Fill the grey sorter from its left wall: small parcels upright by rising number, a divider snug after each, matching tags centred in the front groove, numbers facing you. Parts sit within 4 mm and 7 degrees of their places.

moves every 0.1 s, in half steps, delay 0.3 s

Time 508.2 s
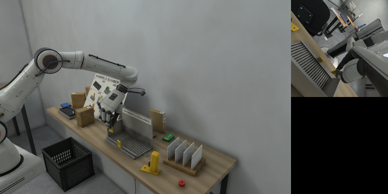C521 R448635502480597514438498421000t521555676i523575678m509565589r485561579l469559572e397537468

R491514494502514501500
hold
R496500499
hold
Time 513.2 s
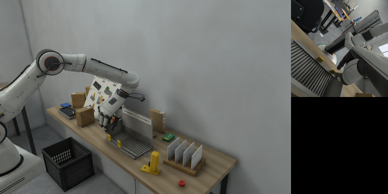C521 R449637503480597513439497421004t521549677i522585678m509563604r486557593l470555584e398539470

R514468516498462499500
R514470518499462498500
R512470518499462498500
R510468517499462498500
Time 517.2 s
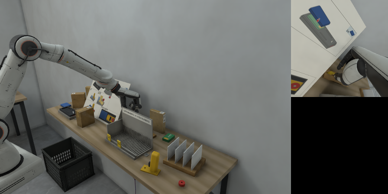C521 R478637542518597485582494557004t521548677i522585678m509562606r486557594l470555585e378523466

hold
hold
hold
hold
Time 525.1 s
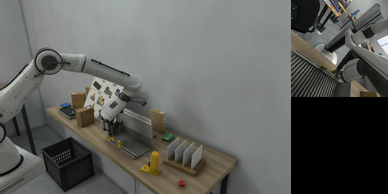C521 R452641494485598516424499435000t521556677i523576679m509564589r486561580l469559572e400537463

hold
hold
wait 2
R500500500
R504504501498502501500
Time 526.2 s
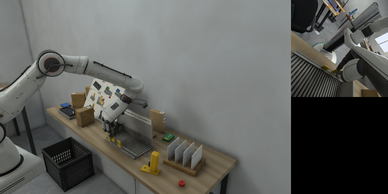C521 R453642494484598515423497437000t521556677i523576679m509564589r486561580l469559572e401539464

R501506502
R499506502
R498508499
R498510499
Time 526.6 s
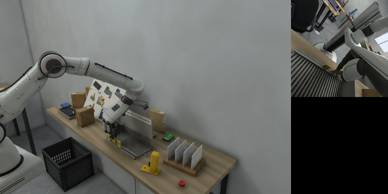C521 R453645494484598515423497436000t521556677i523576679m509564589r486561580l469559572e402540465

R498510499
R498506499
R499504498
hold
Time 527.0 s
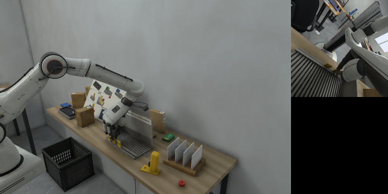C521 R453647495484598515423497436000t521556677i523576679m509564589r486561580l469559572e403541465

R498498499
hold
hold
hold
hold
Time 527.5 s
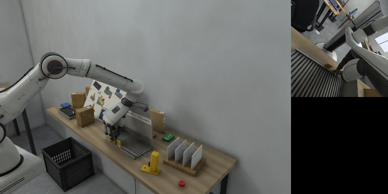C521 R453647495484598515423497437000t521556677i523576679m509564589r486561580l469559572e403541465

hold
R501498498t503511497i502487496
R501496498t501505499i501495499
R499496498t500499500i500500499
Rt500499500i500501500
R498496499t500499500i499505501
Rt500499499i499504500
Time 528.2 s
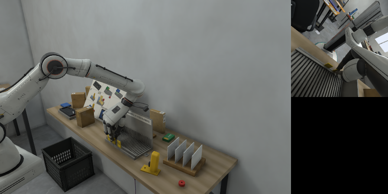C521 R454647495484598515423497436000t521556677i523576679m509564589r486561580l469559572e403541465

Rt500497499i498510501m500500501r500500501l500500501
Rt501493499i499509498m500499507r500500504l500499502
Rt501495500i499514499m500497510r500499506l501497507
Rt500503500i500502498m500498510r500495507l501498504
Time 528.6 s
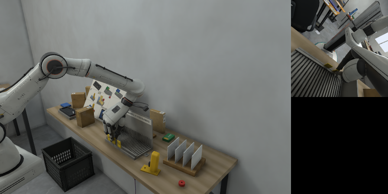C521 R454647495484598515423497436000t521553677i523577679m509564589r486561580l469559572e403541465

Rt500500501i500502500m499502505r500497508l501498507
Rt500498500i500499500m500500503r499500505l501499506
Rm500500503r500501505l501499506
Rm500500503r500500503
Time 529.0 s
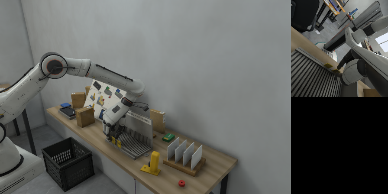C521 R454647495484598515423497436003t521550677i522586678m509561600r486558587l469557578e403541465

Rm500500503
Rr500499501
hold
R498486499
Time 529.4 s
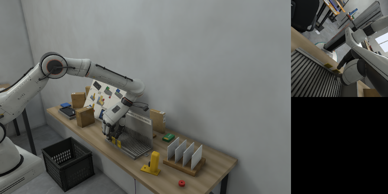C521 R454647495484598515423497436006t521547677i522586678m509563604r486558593l470555584e403541465

R498474499500498500500
R501466502500490500500
R504468507498480499500
R507468512498472499500
R509468515500466500500
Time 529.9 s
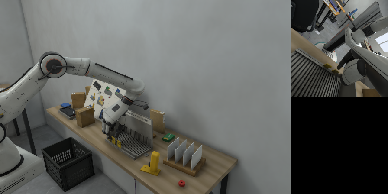C521 R454643495484598515424497435006t521547676i522586678m509562605r486557594l470555585e402540465

R511466515500462500500
R510466517499462498500
R510468517499462498500
R510468517499462498500
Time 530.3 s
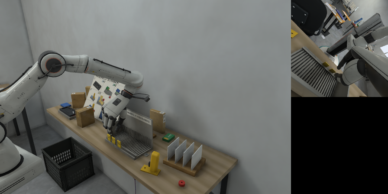C521 R456636497481598511440498420006t521547676i522586678m509562605r486557594l470555585e400540468

R512468516499462498500
R512468518501462498500
R512468518501462498500
R510468517499462498500
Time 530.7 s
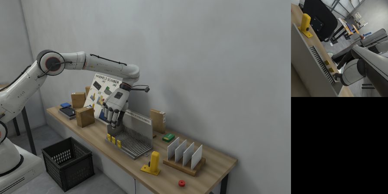C521 R458629501480598505465498406006t521547676i522586678m509562605r486557594l470555585e397539472

R512470518499462498500
R512470518501462498500
R512468518501462498500
R512468518501462498500
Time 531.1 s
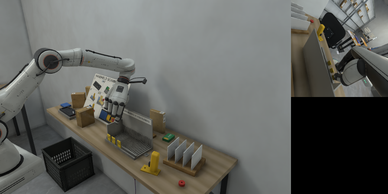C521 R461623504480598499493498400006t521547676i522586678m509562605r486557594l470555585e393537474

R514470518501464498500
R514472518501464498500
R515472521501464498500
R515472521501462496500t500501500
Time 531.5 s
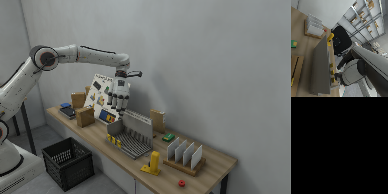C521 R464617508481598494519498402006t521547676i522586678m509562605r486557594l470555585e389535475

R517474523501462496500
R517478523501462498500
R519484523501464498500
R521490524501464496500
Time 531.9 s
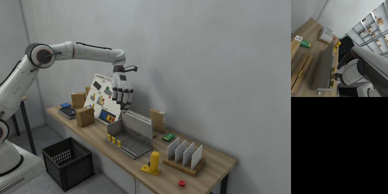C521 R468611513485598489549498413006t521547676i522586678m509562605r486557594l470555585e384531474

R521496524503462497500
R521502524503462497500
R521508522503462497500
R519514522502462499500
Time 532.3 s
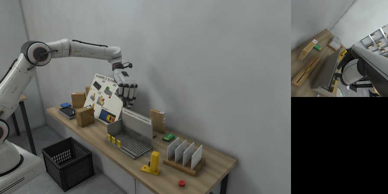C521 R473608518489598484571497430005t521548676i522586678m509562605r486557594l470555585e382529473

R518518519502464499500
R516522517503464497500
R515526514503464497500i500499500
R513528514503462497500
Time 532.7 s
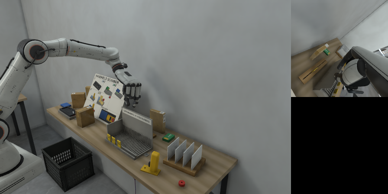C521 R477610523493598482587497450005t521548676i522586678m509562605r486557594l470555585e380527472

R511530513503462497500
R508532510505464497500
R508532508504464499500
R506532508502464499500
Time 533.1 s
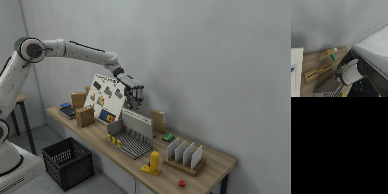C521 R482616527500598481598496481005t521548676i522585678m509562605r486557594l470555585e378525469

R506534508503464497500
R505534505503462497500
R505534505502462499500
R503532505504464499500t500501500
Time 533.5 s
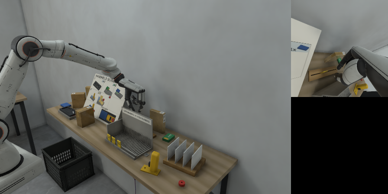C521 R484624530506598482600496508005t521548676i522585678m509562605r486557594l470555585e378523466

R503534503504464499500
R502532501502464499500
R502530501502466501500
R501528502504470501500
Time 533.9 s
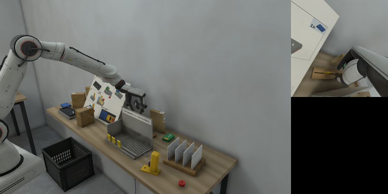C521 R485631532511598485593495537004t522548676i522585678m509562605r486557594l470555585e379523464

R502524501504478499500
R501516498502486499500
R501508498502494501500
R499502498
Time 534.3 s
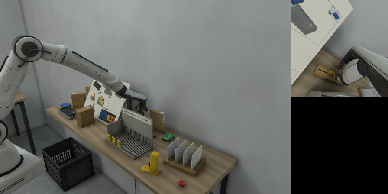C521 R486638533515598488581494558004t522549676i522585678m509562605r486557594l470555585e382523462

hold
hold
hold
hold
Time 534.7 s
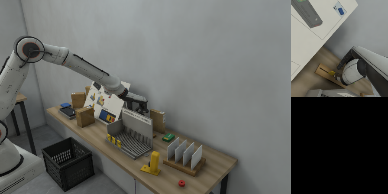C521 R487639533516598490579494561004t522549676i522585678m509562605r486557594l470555585e382524462

hold
R499506498500498500500
R501514498
R501524496
R501528498
R499526498
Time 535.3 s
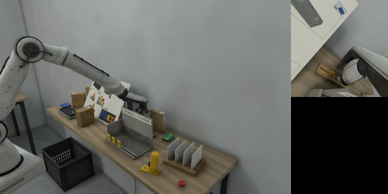C521 R487640533516598490578494562004t522549676i522585678m509562605r486557594l470555585e383524462

R499518498
R499508498
hold
hold
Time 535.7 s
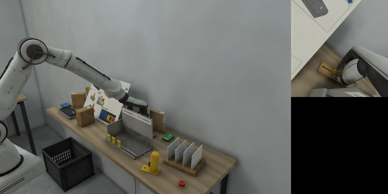C521 R487646533515598490578494562004t522549676i522585678m509562605r486557594l470555585e385526464

Rt500502500i500497500
Rt499504500i500495500
Ri500495500
R498498499t500504500i501494500
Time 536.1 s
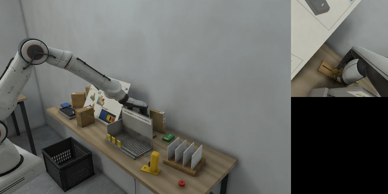C521 R487647533516598490578494562003t522549676i522585678m509562605r486557594l470555585e385526464

Rt501504500i501494500
Rt501504500i501494500
Rt500501500i500497500
Rt500503499i501495498m500500499r500500499l500500499
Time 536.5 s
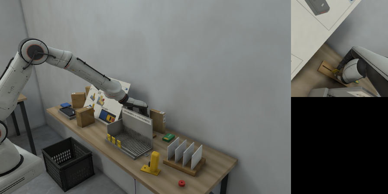C521 R487647533516598490578494562000t521553676i523578679m509562605r486557594l470555585e385526464

Rt501508497i502490496m500500496r500500496l500500497
Rt501513496i502488495m500499495l501500496
Rm500500495r500500496l501501496
R499496498i502488496m500500495r500500496l501501496
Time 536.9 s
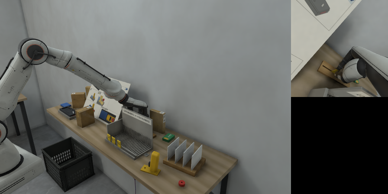C521 R487647533516598490578494562000t521554676i524575678m509562604r486557592l470555583e385526464

R499484498m500500496r500500496
R499472498m500500496r500501496l501501497
R499464496500510500500m500500496r500501496l500501497
R502462492500524500500
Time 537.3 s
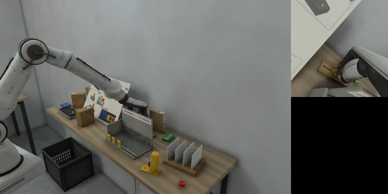C521 R487647533516598490578494562000t521556676i524576678m509562598r486557588l470556579e385526464

R504458491500532500500m500500496r499501496l500501497
R505456487500536500500
R504454485498538499500m500501497r499501497l500501498
R502454484498538499500
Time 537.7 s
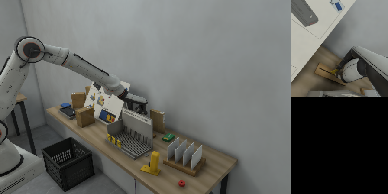C521 R487638531514598488587494550000t521556676i524575679m509562593r486558583l470558575e382524463

R502454486498538501500t502511496m500502498r500502499l500501499
R502454484498538501500
R502454484498538501500
R501456482498538501500r499502499
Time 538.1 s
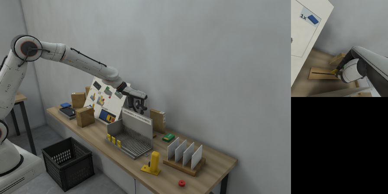C521 R488629528509598485597494523000t521556676i524575678m509563590r486559580l469559573e379523464

R501456482498538501500
R499456481498538501500
R499456479498538501500
R497456479498538501500
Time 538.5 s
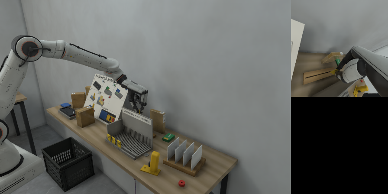C521 R488619524504599484600495495000t522555676i524575678m509564589r485561580l469560573e379523465

R495458478498538501500
R494460476498538501500
R494462474498538501500
R493462471498538501500
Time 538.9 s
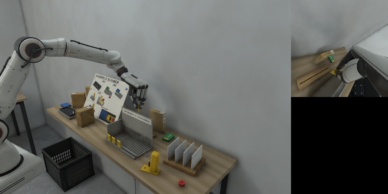C521 R488610520499599483594496467000t522555676i524575678m509564589r485561580l469560572e381525468

R490466468497538503500
R487470463497538503500
R487480462499538502500
R484488457499540502500
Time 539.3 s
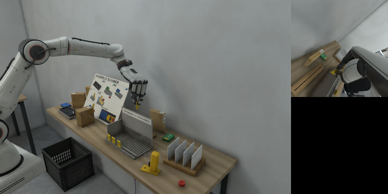C521 R486602514493599484581496442000t522555676i524575678m509564589r485561580l469560572e384528470

R483500456497538503500
R483508456497538503500
R484518459499538502500
R483524461499538502500
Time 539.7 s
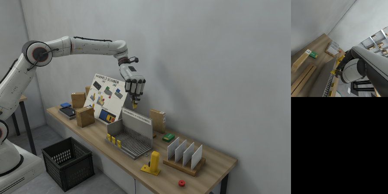C521 R483599506489599488561497421000t522555676i524575678m509564589r485561580l469560572e387530470

R485530463499538504500
R486532467499538502500
R486532467499538502500
R486534467499538502500
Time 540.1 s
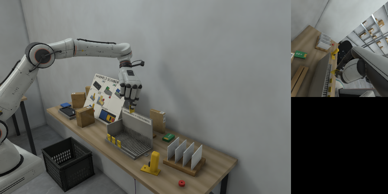C521 R479604498485599492537498407000t522555676i524575678m509564589r485561580l469560572e390532469

R488536468499538502500
R487536470499538502500
R487538470499538502500
R487536472499538502500
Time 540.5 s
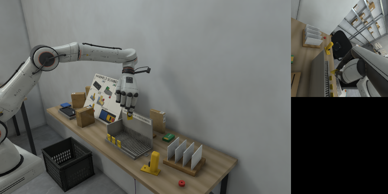C521 R477612492483599497509498400000t522555676i524575678m509564589r485561580l469560572e395535468

R489538472499538502500
R489538472499538502500
R489538472502536501500
R488538474502536501500
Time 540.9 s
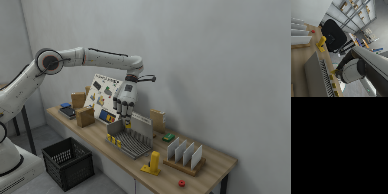C521 R474620486483598502480498402000t522555676i524575678m509564589r485561580l469560572e400538466

R490536475502538501500
R492536477500538500500
R490536477500536500500
R491536479502536501500
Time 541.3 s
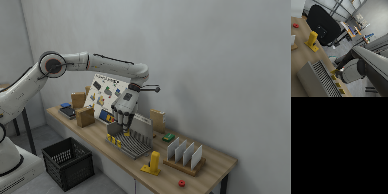C521 R473629481484598508453499412000t522555676i524575678m509564589r485561580l469560572e404541463

R491534479502534501500
R492530481502528501500
R493522486500520500500
R494514490500514500500
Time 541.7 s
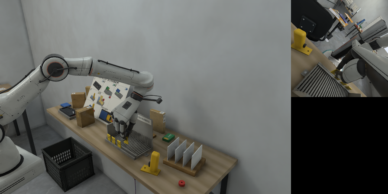C521 R471638477487598512431499428000t522555676i524575678m509564589r485561580l469560572e408543459

R498506493t503511497
hold
hold
hold
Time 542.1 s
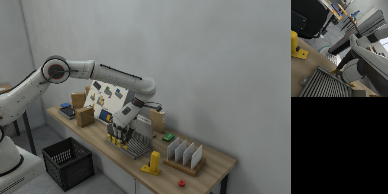C521 R471641475488598513423499436000t522555676i524575678m509564589r485561580l469560572e409544457

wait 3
R496500499
R496502501499502502500
R496504501
R498508499501500502500
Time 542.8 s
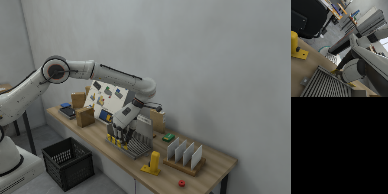C521 R471642475488598513423499436000t522555676i524575678m509564589r485561580l469560572e409544457

R498510499
R501508502500500500500
R503504505
R501504502
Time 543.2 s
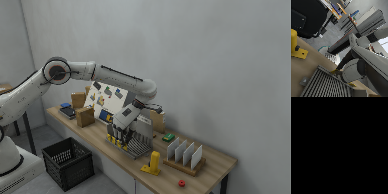C521 R471644475486598514423498436000t522555676i524575678m509564589r485561580l469560572e410546457

R500506500
R498508499
R498510499
R498510499
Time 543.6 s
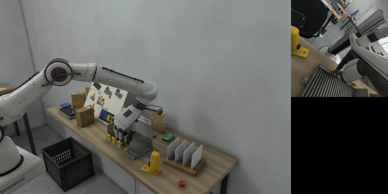C521 R471645476486598513423498436000t522555676i524575678m509564589r485561580l469560572e411547458

R498506499
R498502499
hold
hold
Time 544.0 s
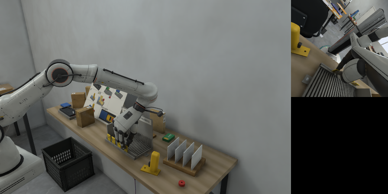C521 R471647476486598513423498436000t522555676i524575678m509564589r485561580l469560572e412548458

Rt501506498i500494498
R498498499t500501500i500499500
Rt500499500i500501500
R496498499t500498500i500501500
R496498499t500498500i500502500
Rt501497500i500503500
Rt500495500i499508500m500498506r500497504l501497503
Rt500496500i499506500m500499506r501496505l500498504
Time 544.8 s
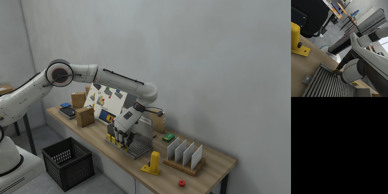C521 R471647476486598513423498436000t522553677i524577679m509564589r485561580l469560572e412548458

Rt500498500m500498511r500497510l501497508
R498494499m500500506r500499507l501500505
R498484499m499501505r500499505l501500503
R499472498500498500500t499500500m499500503r500500503l500500502
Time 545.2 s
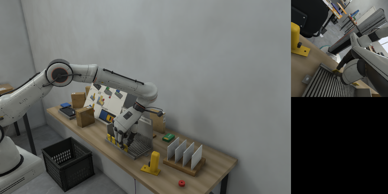C521 R471647476486598513423498436004t522548677i523583679m509563594r486558584l469557576e412548458

R505468497499490496500m500500503r500500503l500500502
R516470496498482491500m500500503r500500503l500500502
R524472494499474487500m500500503r500500502l501500502
R529474491500470485500
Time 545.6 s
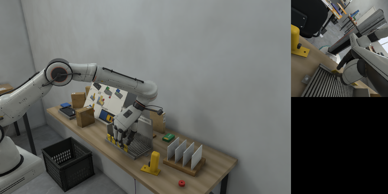C521 R472643476487598513424498435004t521548677i523584679m509562602r486557591l469556581e410546458

R532476490498466483500
R534478490498466483500l500499501
R534480490498466483500
R536482489499466481500
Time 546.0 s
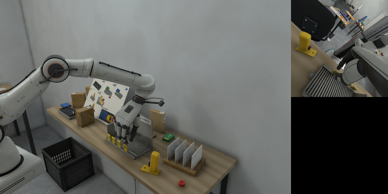C521 R477639475492599511436504423004t521548677i523584679m509562605r486557593l470556583e407543459

R536484489499466481500
R536486489498468483500
R536488489498468483500
R537488487499468481500
